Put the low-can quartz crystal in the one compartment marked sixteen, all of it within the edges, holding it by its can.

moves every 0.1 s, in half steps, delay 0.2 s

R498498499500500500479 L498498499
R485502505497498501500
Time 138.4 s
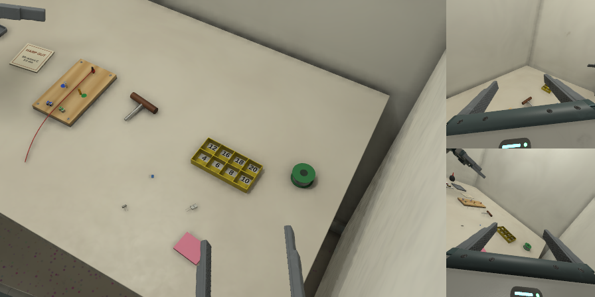C554 R515673336498508600593465504128e446699231 L412657459597523513519473406128e291704432

R466510518490494503467
R439520534483488507500
R417530549475484510479
R400538561471480511500 L499498497
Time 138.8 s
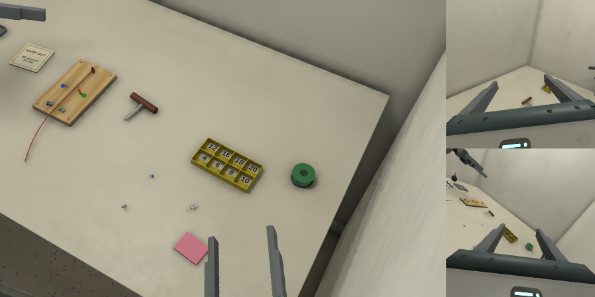C554 R513674337497510599594465506087e446699230 L412657459597523513519473406128e291703432

R393542564469478510479
R391544564467478510500
R393548562467478510480
R394550560466478507500e525492545
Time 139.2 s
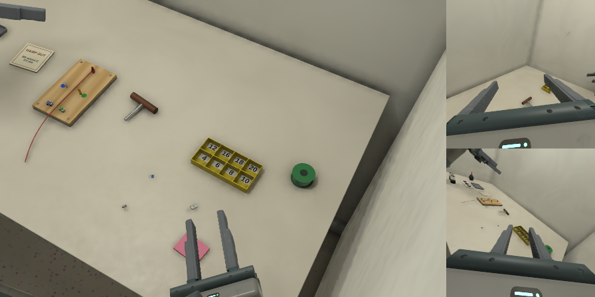C554 R496681348485527595594474522044e449697230 L412657459597523513519473406128e291703432

R397554559466478505500
R399558560467478503500
R401564559467478503500
R404568556466478501500
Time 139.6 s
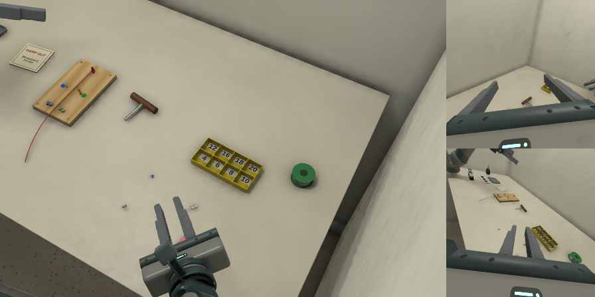C554 R478690359472543585591484538024e452695236 L412657459597523513519473406128e291704432

R408574552466478501500
R418576546468480500500
R432574536473484499500
R451564525480488497500
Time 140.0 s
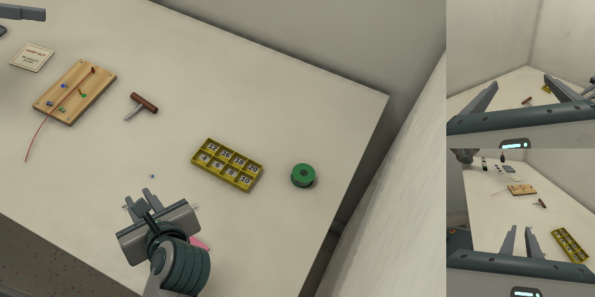C554 R462702369461558571586494551024e456695247 L412657459597523513519473406128e291703432

R464550517488492498500
R480532508
R489516502
R496504499498500499500 L499498497
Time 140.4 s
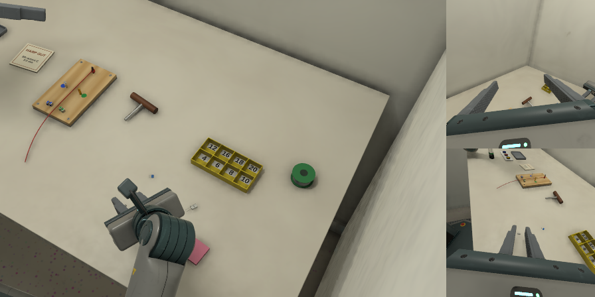C554 R455712373457566562582499557024e456695256 L412658459597523513519473406128e291703432

R498500499
hold
hold
hold
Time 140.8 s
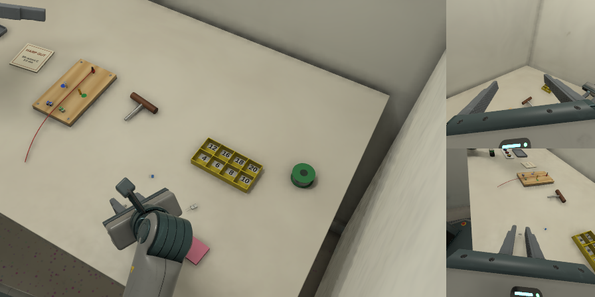C554 R453714374457567561582500558024e456696257 L412658459597523513519473406128e291703432

hold
R499498496
R500496494
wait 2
R499498497
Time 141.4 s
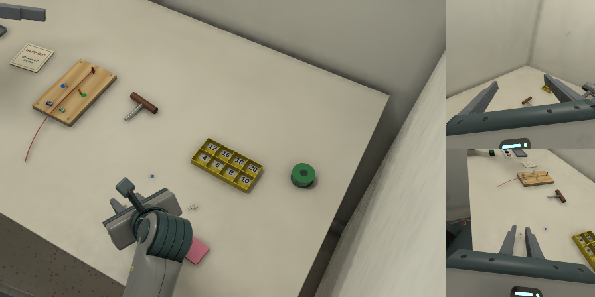C554 R454714374457567561582500558024e456696257 L412658459597523513519473406128e291704432

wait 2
R496510505
R493520513502500501497
R491530514
R492532512502500501497
R494530506500500500497
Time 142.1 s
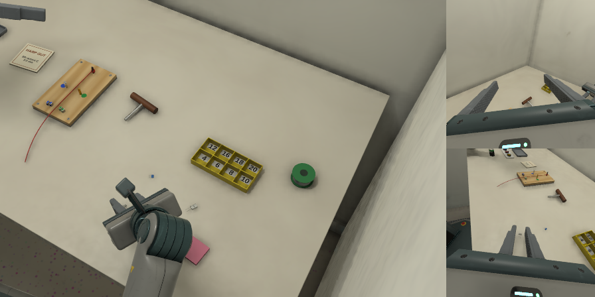C554 R453715374457567561582500558023e455696257 L412658459597523513519473406128e291704432

R497524503e487514508
R497518501
R498512499
hold
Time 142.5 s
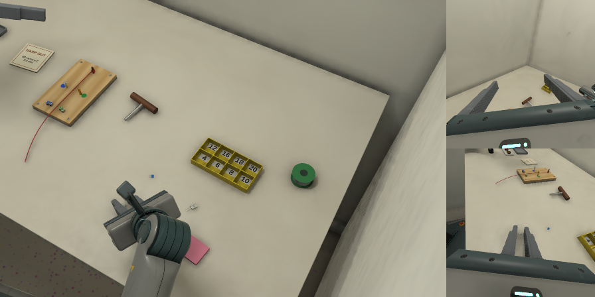C554 R452720376457566561581500558018e453699258 L412658459597523513519473406128e291704432

hold
R501500498500500500497
hold
R501500498500500500497
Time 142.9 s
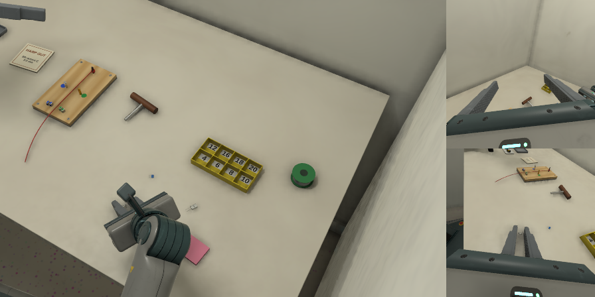C554 R452722377457566561581500558018e452700259 L412658459597523513519473406128e291703432

R499500497500500500497
R499500497500500500497
R499500497500500500497
hold
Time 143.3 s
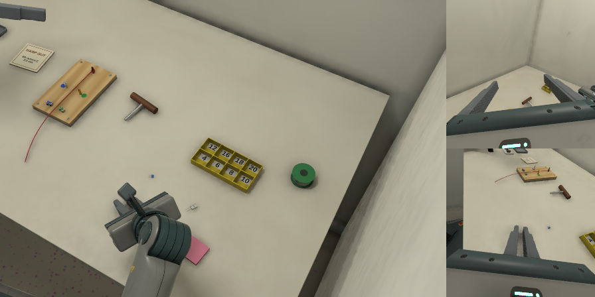C554 R452722377457566561581500558012e452700259 L412658459597523513519473406128e291704432

R499500497500500500497
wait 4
R501488498
R504474499500504500500
R513458507500512500500
R524448515500524500500
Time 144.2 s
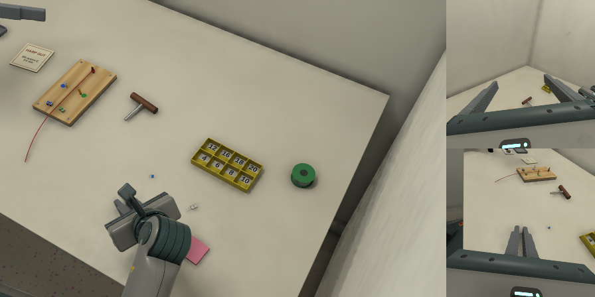C554 R452722377456566561581500558010e452700259 L412658459597523513519473406128e291704432

R542446525500534500500
R558448535502540501500
R568456543502544501500
R575466547502546501500
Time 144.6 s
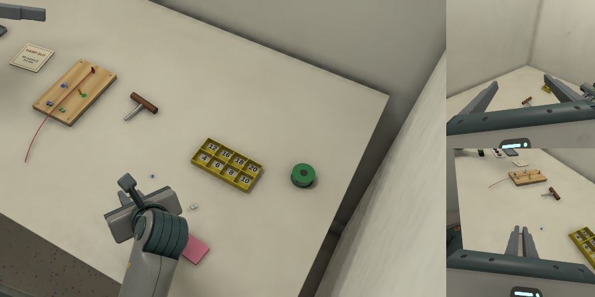C554 R455716378462566564586500551010e454698259 L412658459597523513519473406128e291704432

R579474547503548499500
R581480547503548499500e494504540
R583486548503548499500
R582492550503548499500
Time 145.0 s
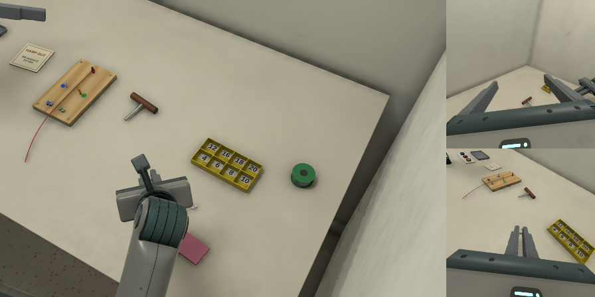C554 R468709387481566573597501524010e455696263 L412658459597523513519473406128e291704432

R582496550503548499500
R582500550501548498500
R583506548501548498500
R581510547501548498500
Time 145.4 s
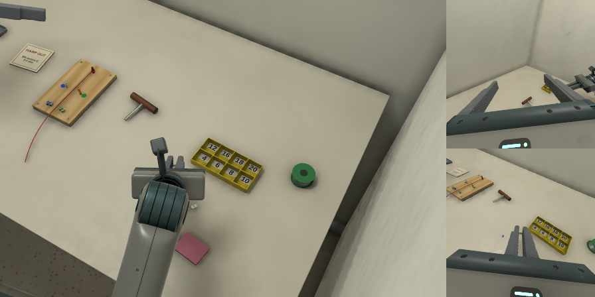C554 R482707395502565576600501497010e454697271 L412658459597523513519473406128e291703432

R579516547503548499500
R578520544501548498500
R567524538501542498500
R555524530501536498500
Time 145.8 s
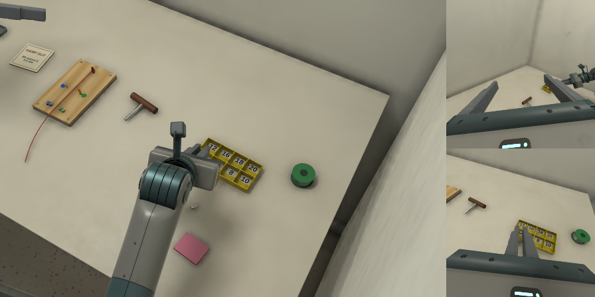C554 R496709404522565573596501470010e452697282 L412658459597523513519473406128e291703432

R540524520501524498500
R527520514501516498500
hold
R506506502
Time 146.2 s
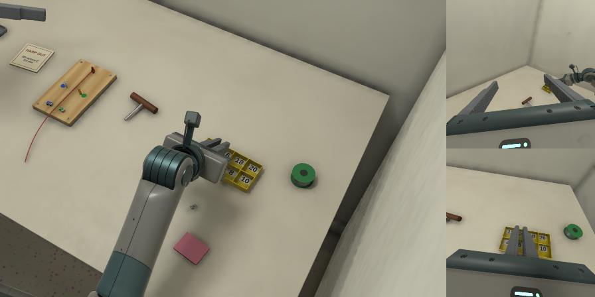C554 R505713410536565567588501452010e448697292 L412658459597523513519473406128e291703432

hold
hold
hold
R499502496
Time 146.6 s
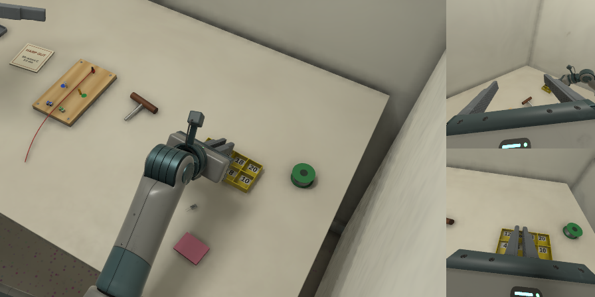C554 R508715411540565565585500448010e447697293 L412658459597523513519473406128e291703432

R498506495
R498510495
R499514497
R499516497
R499516497
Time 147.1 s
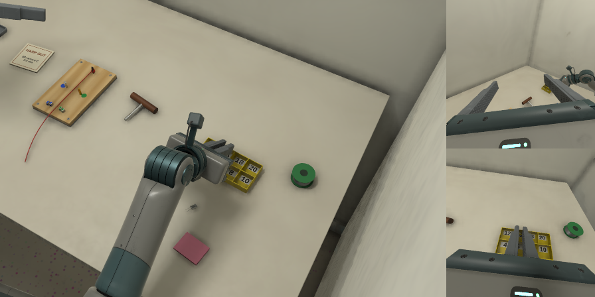C554 R508716411540565565585500448010e447698293 L412658459597523513519473406128e291703432

R499514497
R499510497
hold
hold
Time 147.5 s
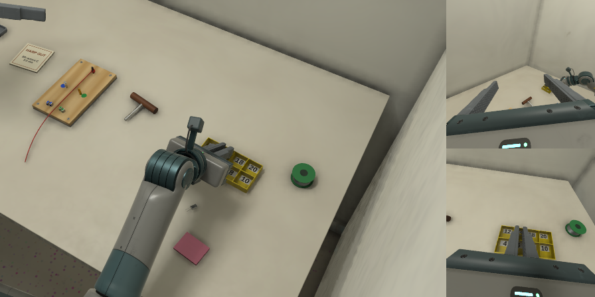C554 R508719411540565565585500448010e446699293 L412658459597523513519473406128e291703432

hold
R499498497501500498503
hold
hold
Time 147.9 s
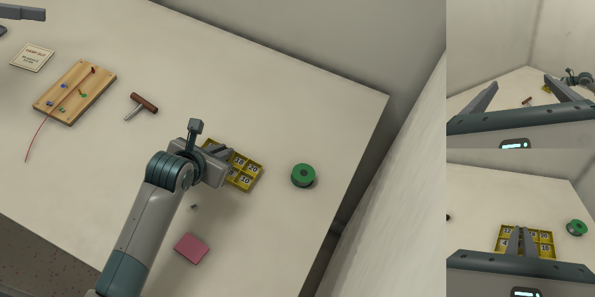C554 R508720411540565565585500448010e446699293 L412658459597523513519473406128e291703432

hold
R499498497502500501497
hold
hold
hold
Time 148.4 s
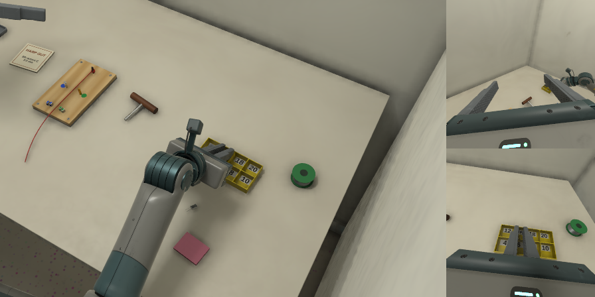C554 R508720411540564565585500448008e446699292 L412658459597523513519473406128e291703432

hold
R499490496
R498480495
R495464490e506494502
R491450484e506494500
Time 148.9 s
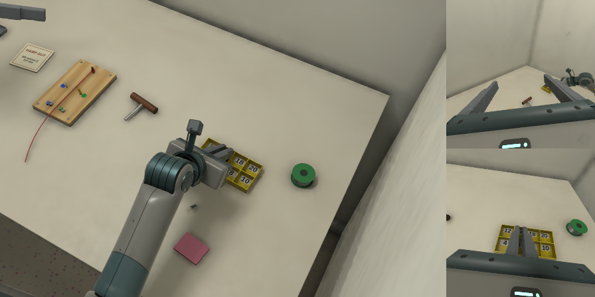C554 R508720411540564566585500448009e446700292 L412658459597523513519473406128e291704432

R485432476
R483420471
R478416465
R478418460500498500540
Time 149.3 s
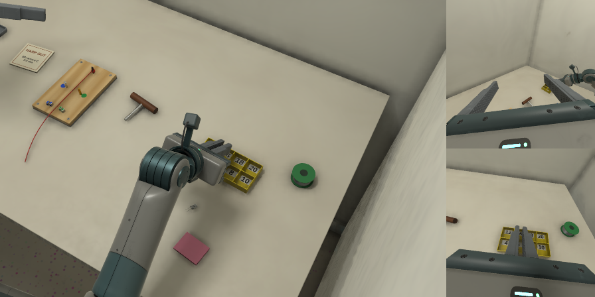C554 R506711408540564566585500448009e447699291 L412658459597523513519473406128e291703432

R478428460498498499540
R480442466499500502540
R485464476499500502531
R492482487
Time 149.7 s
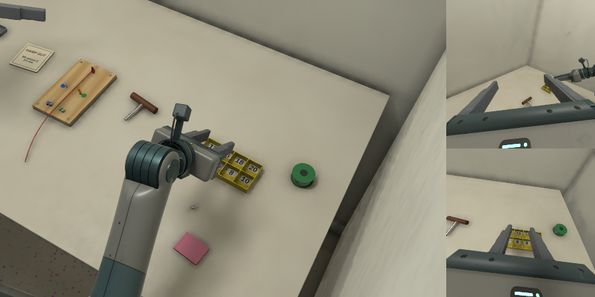C554 R503698402540564566586500448051e450697288 L412658459597523513519473406128e291703432

hold
hold
hold
hold
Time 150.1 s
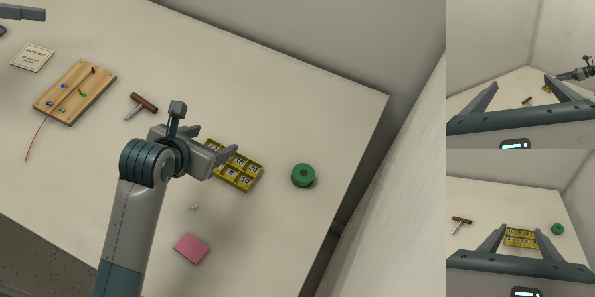C554 R501695400539564566586500448079e451696287 L412658459597523513519473406128e291703432

hold
hold
hold
hold
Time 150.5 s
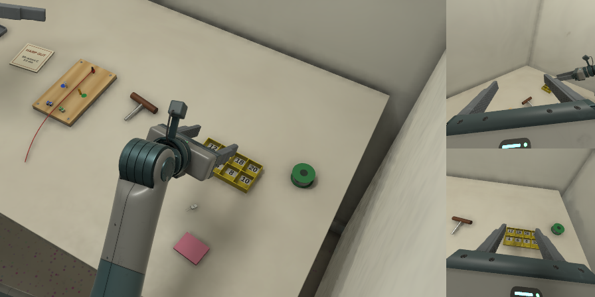C554 R501695400539564566586500448079e451696287 L412658459597523513519473406128e291703432

hold
hold
hold
hold
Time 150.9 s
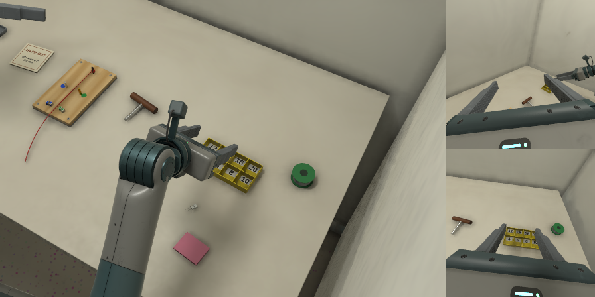C554 R501695400539564566586500448079e451696287 L412658459597523513519473406128e291703432

done
